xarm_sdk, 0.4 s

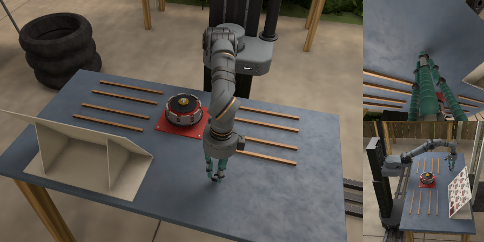R 700 78 41, 2 0 -100, 94 -35 2, 26. Base. Camera 1309 147 893, -68 -21 -70, -27 96 -2
arm.set_servo_cartesian([699.5, 78.4, 41.2, 179.1, -0.2, 69.6])
arm.set_gripper_position(170)
base.move(0.0, 0.0, 0.0)

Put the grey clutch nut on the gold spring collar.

arm.set_servo_cartesian([627.3, 29.0, 76.6, 179.6, 0.0, 73.7])
arm.set_gripper_position(99)
base.move(0.0, -0.1, 0.0)
